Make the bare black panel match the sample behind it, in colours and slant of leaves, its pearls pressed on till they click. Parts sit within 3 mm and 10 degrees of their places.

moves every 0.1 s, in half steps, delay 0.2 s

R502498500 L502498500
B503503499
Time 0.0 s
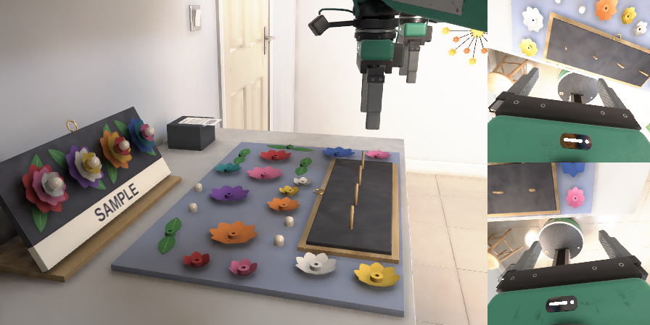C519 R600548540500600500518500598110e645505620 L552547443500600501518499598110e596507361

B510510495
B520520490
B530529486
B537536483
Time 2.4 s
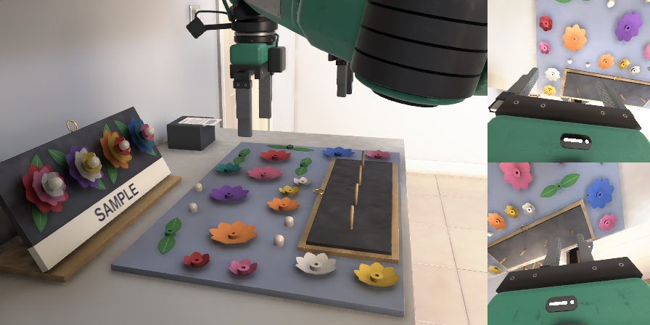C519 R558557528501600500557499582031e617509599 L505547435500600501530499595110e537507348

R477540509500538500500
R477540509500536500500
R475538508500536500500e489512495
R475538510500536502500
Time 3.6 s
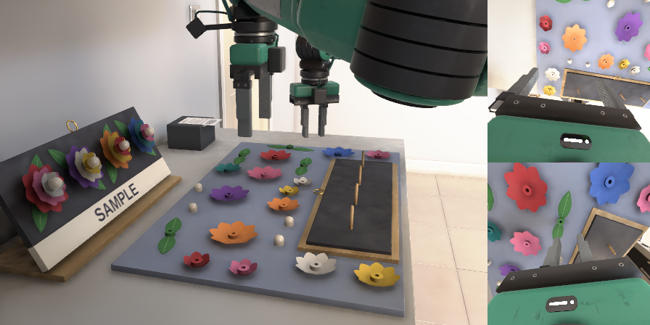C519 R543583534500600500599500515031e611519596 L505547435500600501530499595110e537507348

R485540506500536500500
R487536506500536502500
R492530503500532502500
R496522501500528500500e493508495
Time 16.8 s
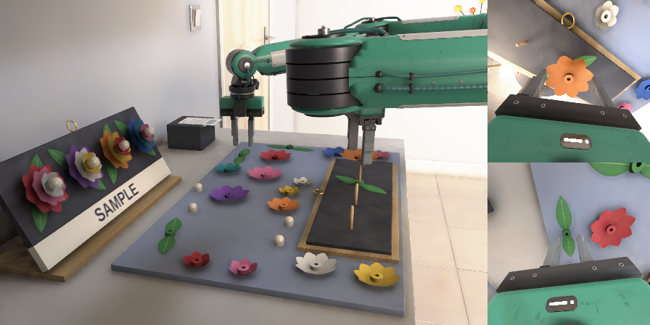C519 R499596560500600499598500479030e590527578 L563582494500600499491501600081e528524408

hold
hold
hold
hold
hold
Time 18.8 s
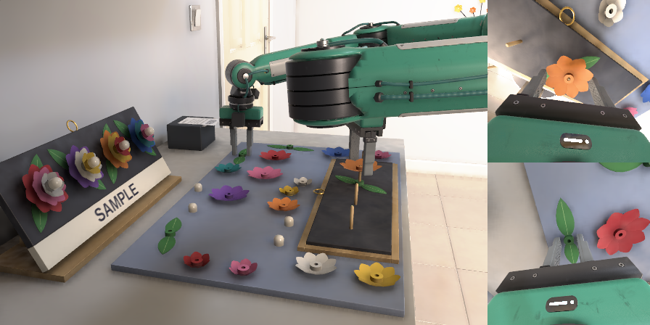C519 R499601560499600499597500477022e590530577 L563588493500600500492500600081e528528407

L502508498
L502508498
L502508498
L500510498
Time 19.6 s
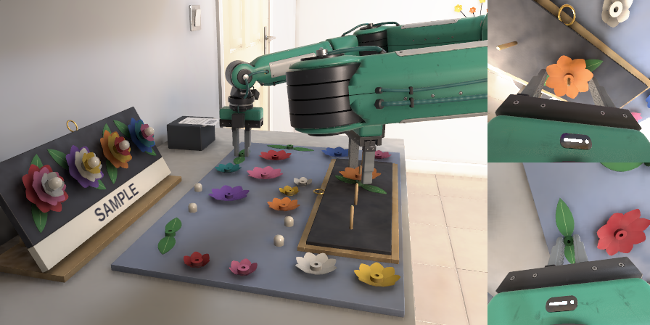C519 R499602560499600499597500477018e590530577 L563592493500600500491500600081e529530407

hold
hold
hold
hold
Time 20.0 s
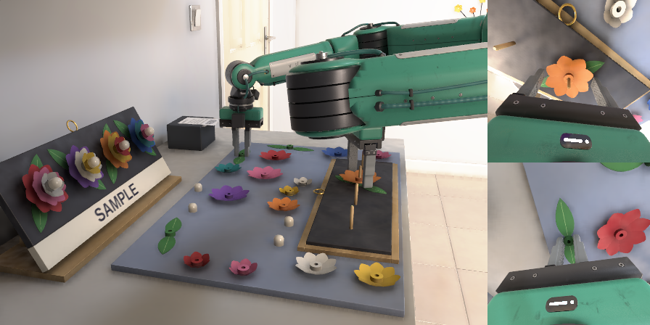C519 R499602560499600499597500477018e590530577 L563594493500600500491500600090e529531407

hold
R502488500 L502488498
R504476497 L502474498
R510464486 L501454496e498472500
R518458473502496500500 L501440490500500502485e495460491
R526460458502484500500 L495448464
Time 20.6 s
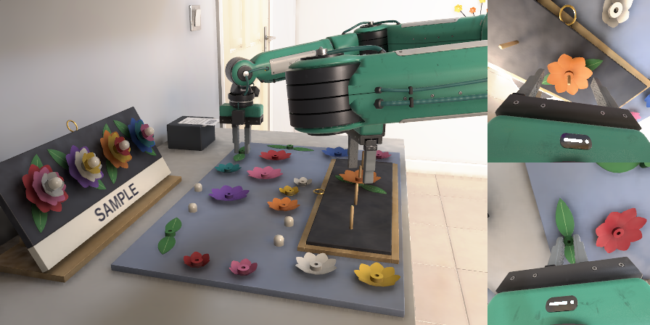C519 R500598559499600499597500477018e590528578 L563589493500600500491500600090e528528407

R535472447500474500500 L491468439
R536480440500468500500 L488484425
R536484442500464500500 L487494423
R536488442500462498500 L489500423
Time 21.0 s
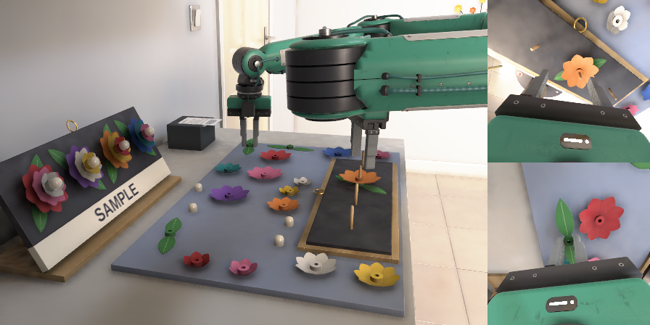C519 R506592549499600500600501494018e593525581 L561581482499600500491500600075e527523396

R538490440500462498500e495492497 L489502423
R538490440500462500500e498490498 L489502423
R538490442500462500500 L489502423
R536488442498462500500 L491502422
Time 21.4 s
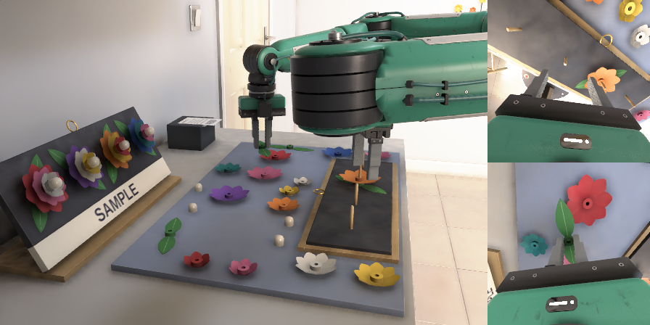C519 R513590538500600500598500519018e593523582 L559581468499600500491500600075e527523383

R536488442498464500500 L489502423
R536490442500464500500 L489500425
R538490442500462500500 L489500425498498498500e527490419
R538490442500462500500 L489500425
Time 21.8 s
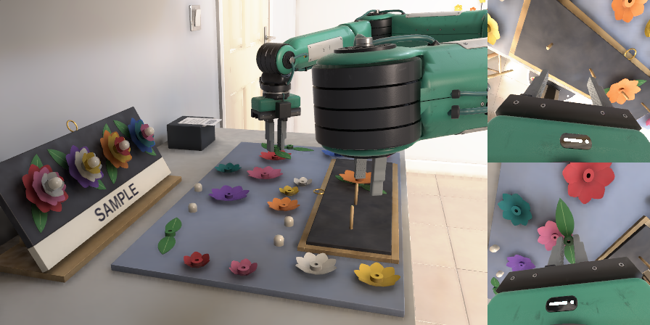C519 R521588524499600500587501549018e593522582 L556582449499600500491500600075e532523359

R538490442500462500500 L489502425
R536488442500464498500 L489500425
R538490442500464498500 L489502423
R538490442500462500500e481490478 L489502425
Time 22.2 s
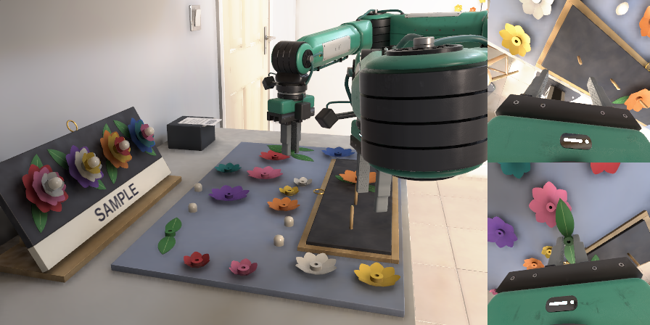C519 R528586513499600500572501569018e592522580 L553582435500600500490500599075e538522346

R537490444500462500500 L492504426
R537490444500464500500 L490508427
R539492444500464500500 L490516429
R537490444500462500500 L492526441
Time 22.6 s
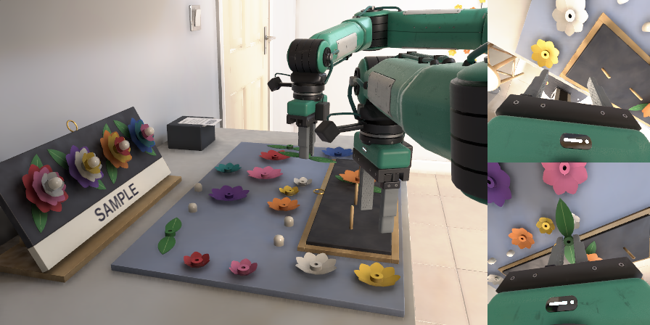C519 R537584498500600500547500588018e587520575 L550584416500600500490500599075e553522324

R537490444500462500500 L495534452
R537490444500462500500 L498536470
R539490444498462500500 L498534486
R539492444498464500500 L499526496
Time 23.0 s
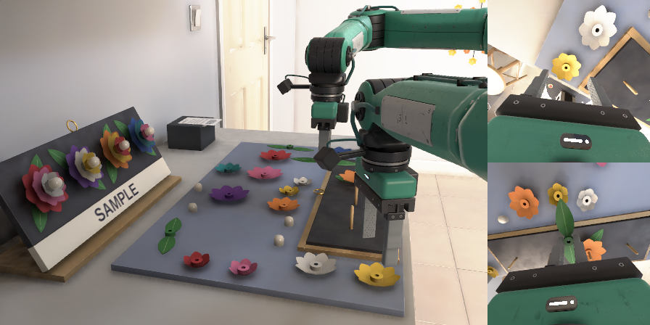C519 R544582486500600500520500598018e582519569 L549591405500600500490500599075e563523315

R539494446500462500500 L502514500
R535498449500462500500 L504504501
R532502453500464500500 L502500502
R525510464500468500500
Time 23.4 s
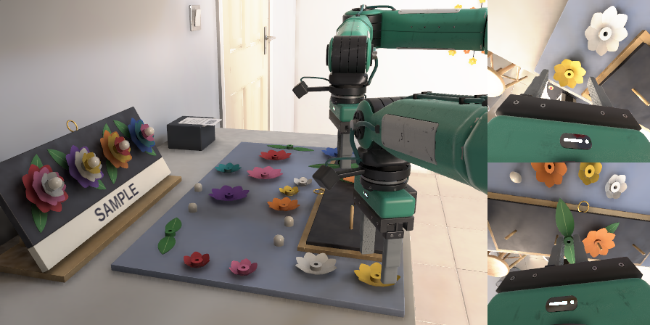C519 R552581474500600500492500600018e578519562 L548595405500600499490501599075e563525315

R519514475500472500500 L502498502
R511514488498482500500
R506510497498490500500
R502506502
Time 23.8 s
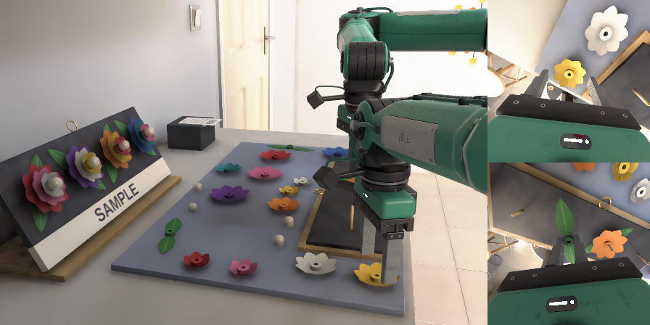C519 R555584468500600500472500596018e575521557 L548595405500600499490501599075e563525315

hold
hold
hold
hold
hold
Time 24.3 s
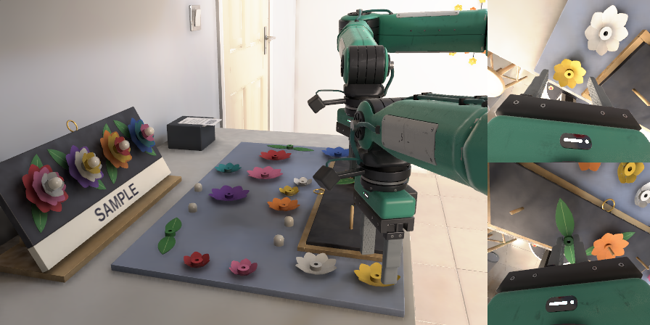C519 R555585468500600500471500596018e575521557 L548595405500600499490501599075e563525315

R503498504 L503498504
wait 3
R502500502 L502500502
R502504500 L502504502
R502506500 L502506502
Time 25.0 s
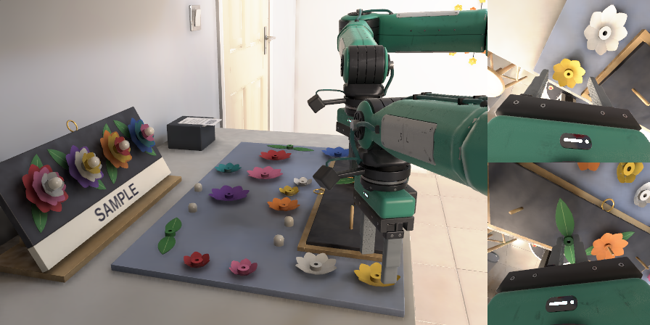C519 R555585468500600500471500596018e575521558 L548595405500600499490501599075e563525315

R502504500 L502508500502498500500
R502504502502498500500 L502508500
R502508502 L504508501
R500510502500500502500 L502510502
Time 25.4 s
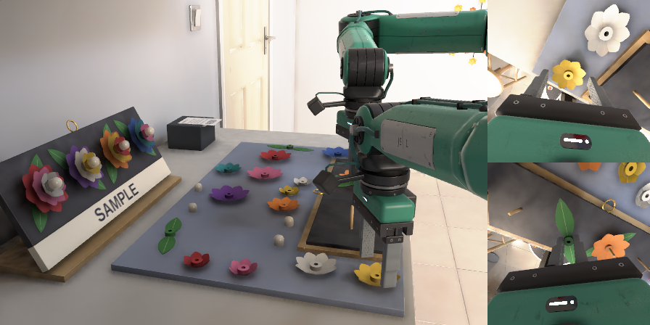C519 R555586468500600500470500596018e575522557 L548597405500600500489500599075e563525315

R500510502 L502510502
R502508502 L502506502500500502484
R502508500
R502508500
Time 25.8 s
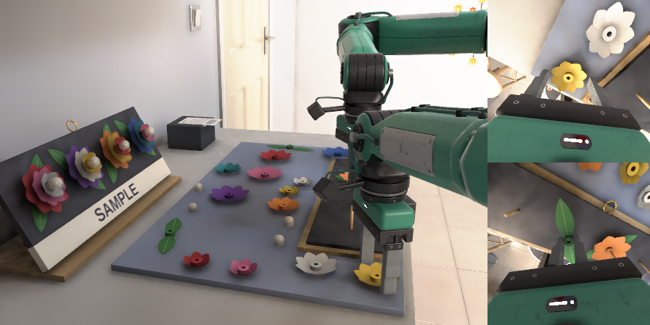C519 R555589468500600500470500595018e575523557 L548599405500600500489500599065e563526315

R502510502
R502510502
R502510502 L502498502498500500496
R502508500
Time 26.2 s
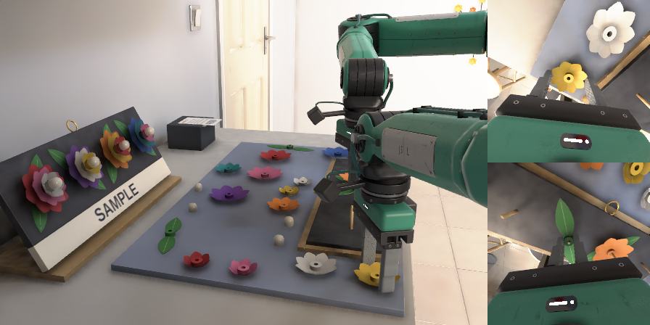C519 R555591468500600500470499595018e575524557 L548600405500600500489499599063e563526315

R502508500
R502510502
R502510502
R502508502
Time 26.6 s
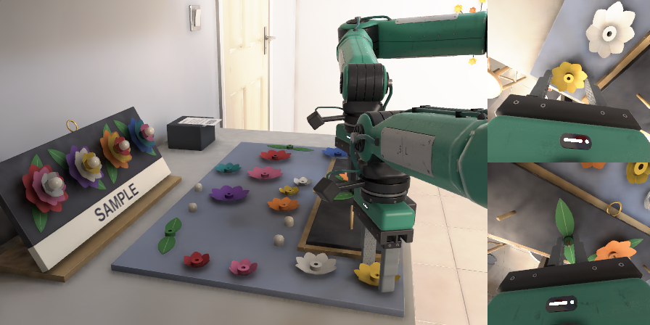C519 R555593468500600500470499595018e575526557 L548600405500600500489500599063e563527315

R502508502
R502510500
R502510500
R502508502
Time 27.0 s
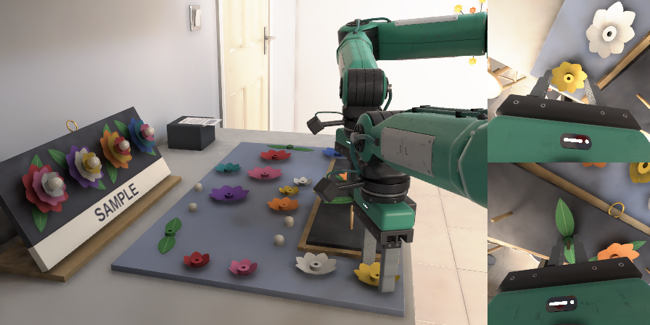C519 R555596468500600500470500595018e575527557 L548600405500600500489500599063e563527315

R504508501
R504506501500500500510
R502502502500500500509
hold
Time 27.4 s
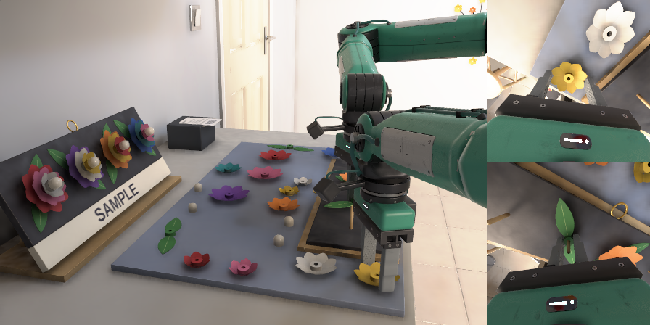C519 R555598468500600500470499595020e575528556 L548600405500600500489500599063e563527315

hold
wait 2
R502484500 L502486500
R502464502 L502470502
R501438510500502500500 L504448512500502500500e491478505
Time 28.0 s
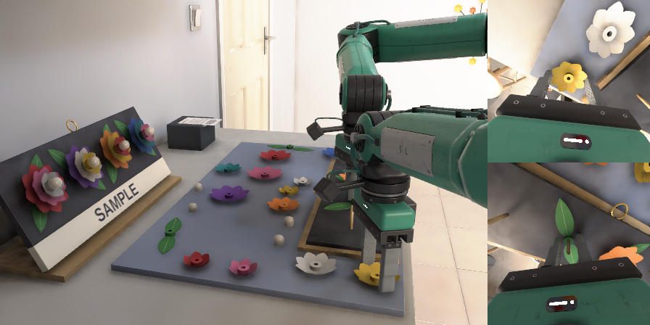C519 R555598468500600500470499595027e575528556 L548600405500600500489500599063e563527315

R499424522500506500503 L505434523
R492444558500512500500e525462547 L508438545500506500500
R484472591500516500500 L513450567500510500500
R479494608498518500500 L515466581500510500500
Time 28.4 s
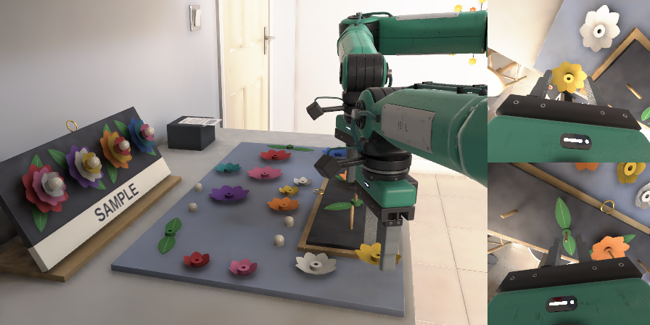C519 R554585471499600500473499596030e578520562 L549588408499600500490500599063e559522318

R479504608500518500500 L514480585500510500500
R481508608500520500500 L516488587500510500500
R480506606500520500500 L516492587500512500500e436496594
R480506606500518500500 L516492587500512500500
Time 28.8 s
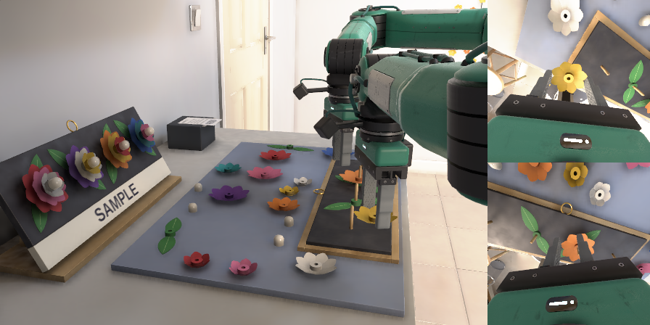C519 R551584491500600500484500599030e587519575 L551582423499600500497500600063e548522331

R478508606502518500500 L516492587500510500500
R479508608502520500500e552498543 L516492587502510500500
R481508608500520500500e552496539 L516494587502512500500
R480506606500518500500 L516494587502512500500
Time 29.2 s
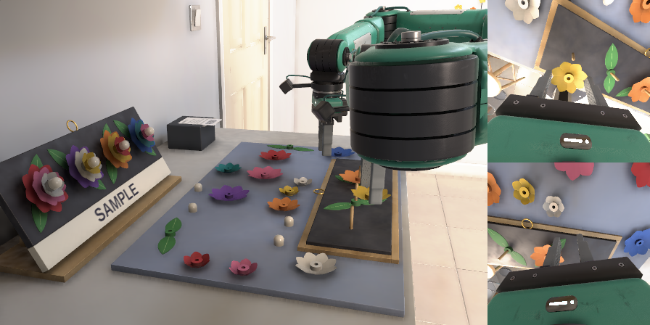C519 R546586514500600500499500600030e600520588 L555580442500600499505501600063e535521352

R478506606500520502500 L516492587502510500500
R480506604500520502500 L516492585500510500500
R480506604500518500500 L516492585500510502500e487494597
R480506604500518500500 L516494587502512502500e493492596
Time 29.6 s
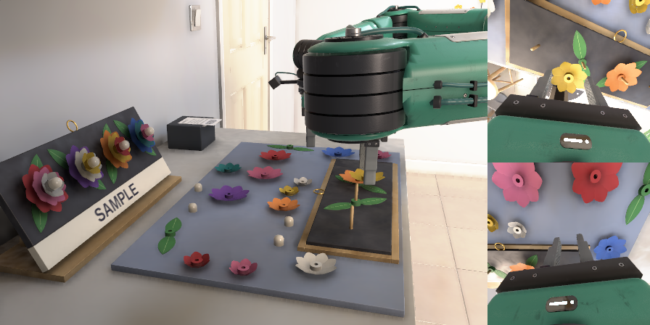C519 R541588540500600499516501599030e614520598 L558579463500600500514500599063e528522378

R480508602502520500500 L516496585502512500500
R481512596502520500500 L515500577502510500500
R482516585500518500500 L514502569502510500500
R487522564500516502500 L509510553500510500500
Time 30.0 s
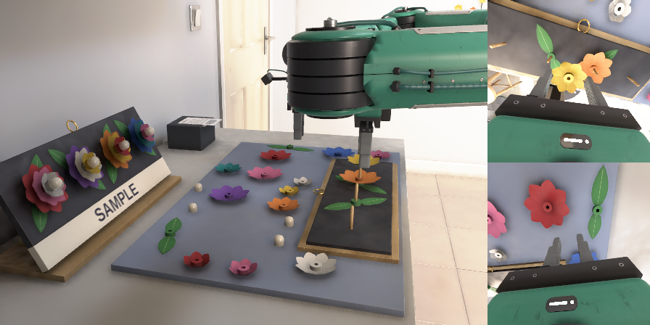C519 R537590563500600500530500596030e620521601 L562578482500600500523500597063e527521398

R492526542502514502500 L507516537500508500500
R497524521502510500500 L505516520502506502500
R499516504 L503512506
R499506496 L502506500
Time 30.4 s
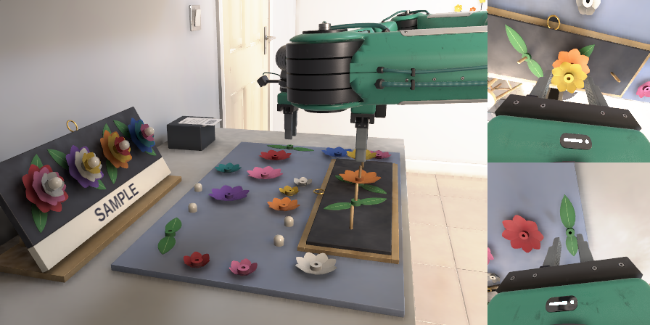C519 R534595577500600499540500592030e621524602 L563581493500600499529501596063e528523407

R501500496 L502502498
hold
R502498498500502500500
hold
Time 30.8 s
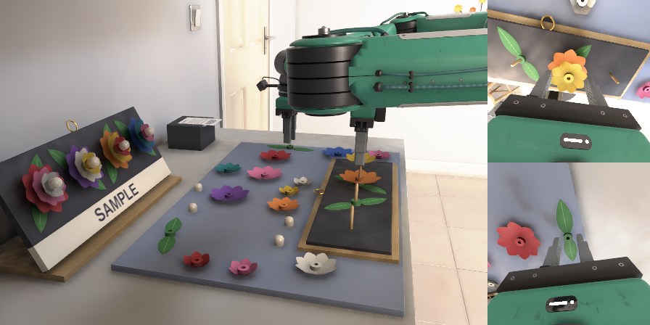C519 R534597577500600500541500591030e621524601 L563583494500600500530500595063e528524408

hold
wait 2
R501496496 L501498496
R501496494
L501498496
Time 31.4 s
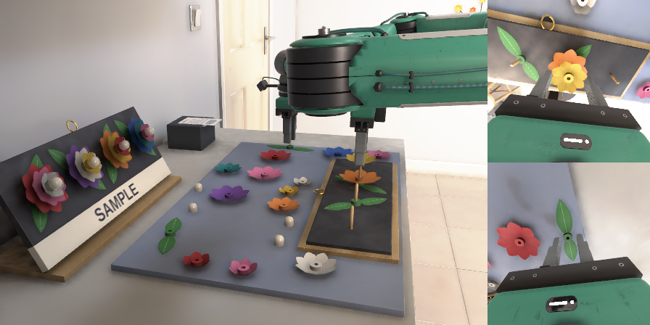C519 R534597577500600500542500591030e621524601 L563583494500600500530500595063e528524408

hold
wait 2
R502502498 L502504498
R502506498 L502508498500500498500
R502510498500498502500 L502510498
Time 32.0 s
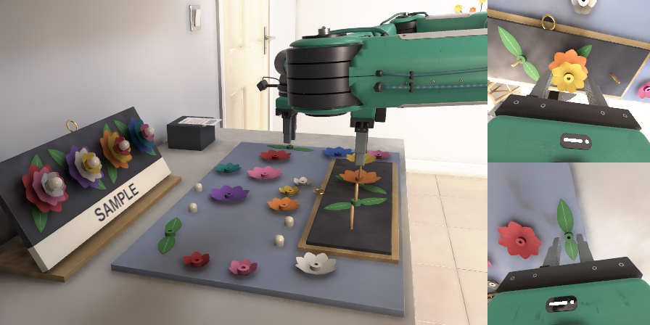C519 R534597576500600500542500591030e621524601 L563583494500600500530500595063e528524407

R502510498 L501510496
R504508497 L501508496
R502506498 L502508498
R502508498 L500510498
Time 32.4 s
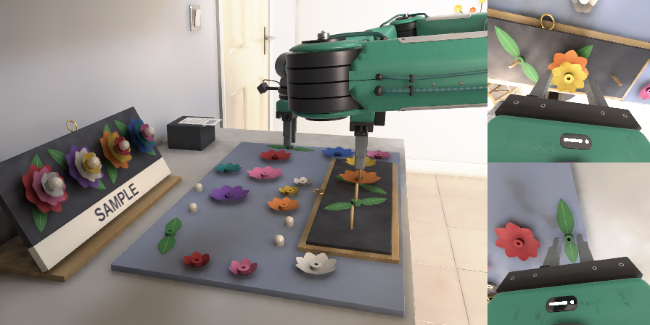C519 R534600576500600499541501591030e621526601 L563585493501600500530500595063e528525407

R500508498502500500484e489496495 L500510498
Re489496495 L502510498
L502510498
L502508498
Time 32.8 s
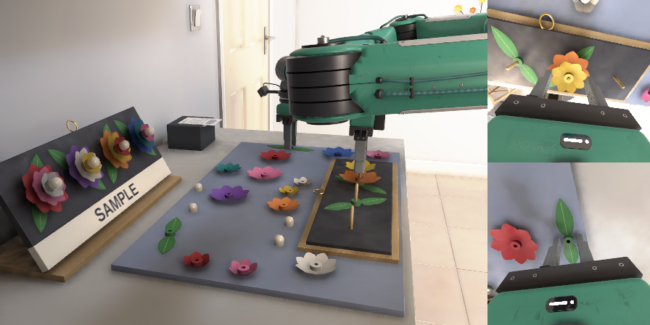C519 R534602576500600500541500591024e621525601 L563587493501600500530500595063e528527407

L502508498
L502510498
L502510498500500500510
L502504498500500500509
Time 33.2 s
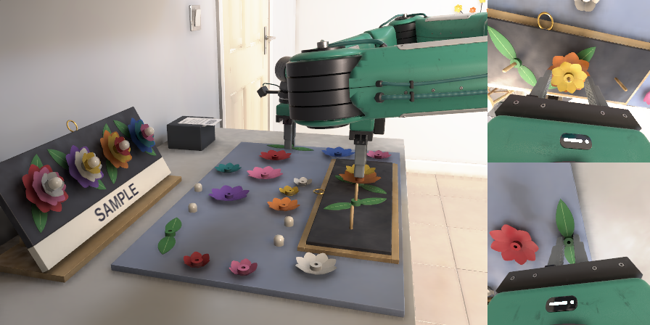C519 R534602576500600500541500591018e621525601 L563589493500600500530500595063e528528407

hold
hold
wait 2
R502486498 L502484498
R502472498 L497468496e498476498
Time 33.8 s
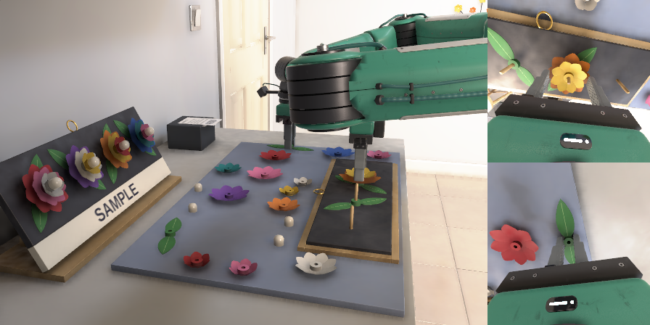C519 R534602576500600500541500591018e621525601 L563591493501600500530500595072e529529407

R503450495 L478456487500504502500
R505432495500496500500 L454454474500510502460
R507420491500490500500 L430468461500520500460
R508418485500486500500 L415488455500528498465
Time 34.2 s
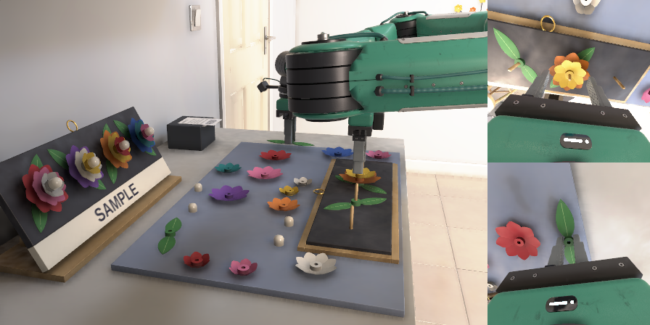C519 R534594576500600500541500591018e622522602 L560584492500600500532500595072e528523403

R515424478500484500500 L409500452500532498500
R524430468500482498500 L409506452500534500500
R532442455500480498500 L409508452500534502500
R541460444500480500500 L409506452500534502500
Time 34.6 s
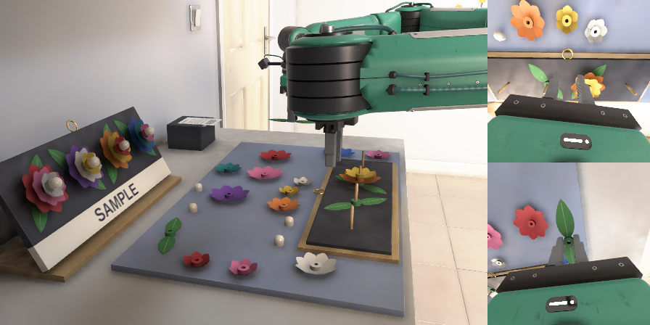C519 R536580573499600500532500595018e624517603 L544582484501600500548500588031e527522392

R544484437500480500500 L409506452500534500500e504498457
R545500435500480500500 L411506454500534500500e503498467
R547510433500482498500 L409508454500534502500e504498469
R547512433500482498500 L409508452500536502500
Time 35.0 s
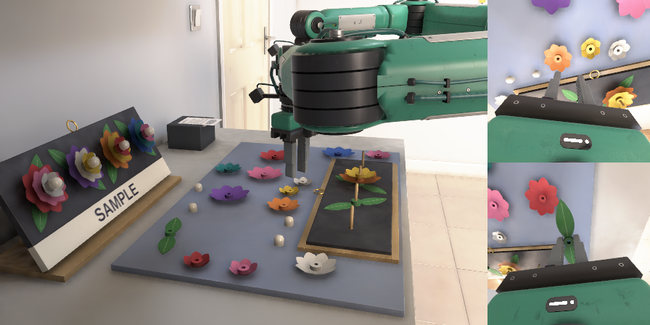C519 R545571560499600500516500599018e627514604 L521583473501600500571500570031e528522379

R545510431500480500500e492500497 L409504452500536500500
R547512431500480500500e489500495 L410506452500534500500
R547512433500480500500e490502497 L409506454500534502500
R547512435500482498500e483508492 L409508454500534502500
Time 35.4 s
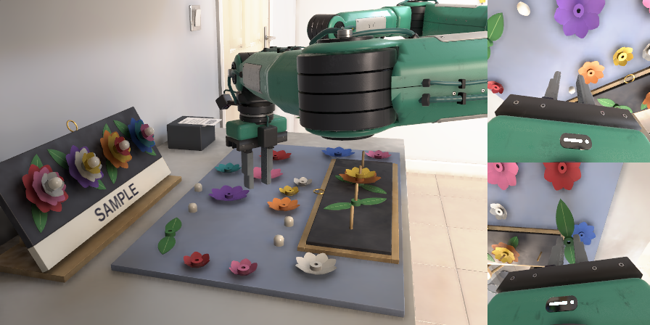C519 R554574546499600500501500600018e626514604 L501585463501600500587499549031e529522374

R545510435498482500500e481504491 L409504454500534502500
R545516435498480500500 L413510454500534500500
R542516440500480500500 L418508459500534502500
R539522448500482498500 L428518464498534502500
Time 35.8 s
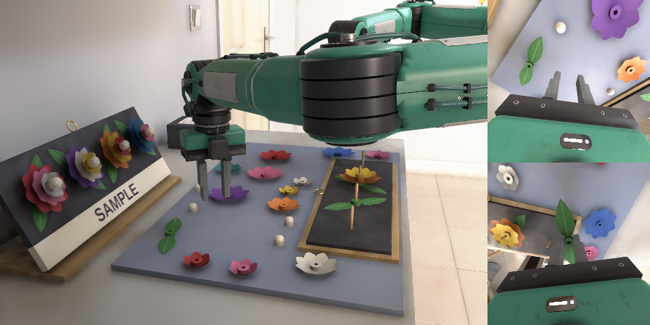C519 R564577532499600500487500599018e623516602 L481587453500600500597500525031e529523373

R529524460500484498500 L444524472498532502500
R520524471500486500500 L463528481500526500500
R512520484500490500500 L482524490500516500500
R505512493500494500500 L497516496500508502500
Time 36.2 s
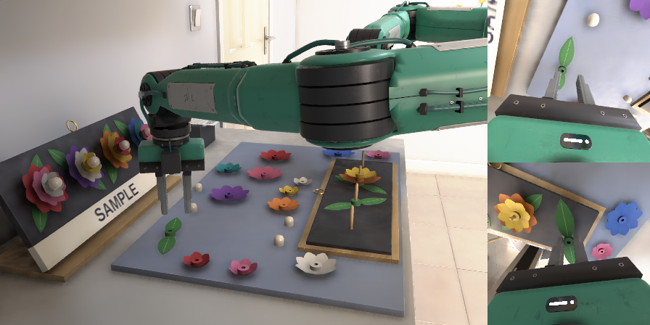C519 R571582521500600500474500597018e618518600 L466591446500600500600500501031e528526377

R502506500 L502508500500504502500
hold
R502498500
hold
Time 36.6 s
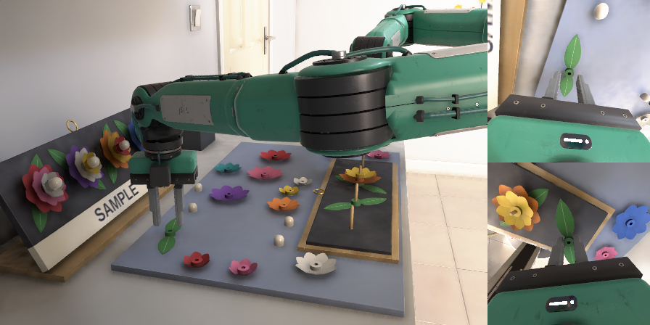C519 R572585520500600500470500595018e617519600 L465595445500600500600500495031e528528378

hold
hold
hold
R502500502 L502496502
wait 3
L502500498
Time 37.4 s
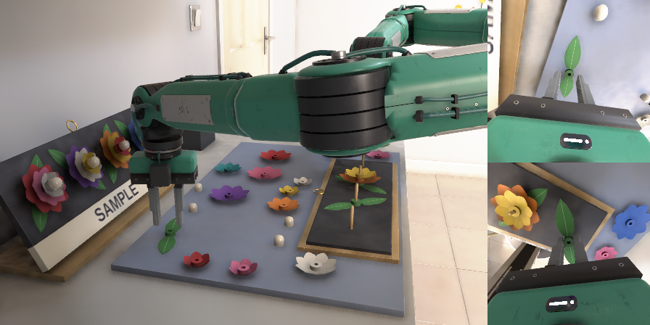C519 R572585520500600500470500595018e617520600 L465595446500600500600500495031e528528378

R500502498 L504502497
R499506496 L504504497
R502510498 L502506500
R502510498 L502508500
R502510500 L504508499e499502508
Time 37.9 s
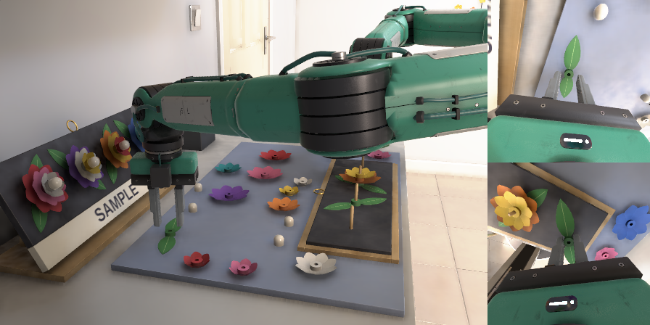C519 R572586520500600500470500595018e617520599 L465596446500600500600500495031e528528378

R502510500 L504506497e499500506
R502510500 L504506497e499502506
R502508498 L504508497
R502508498 L502506500
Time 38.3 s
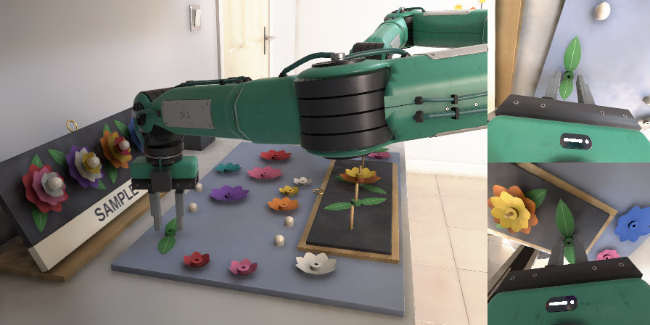C519 R572588520500600500470500595018e617521599 L465597446500600500600500495031e528528378

R502510498 L502508500500500500484
R502508500
R502508500498500502500
R500510500
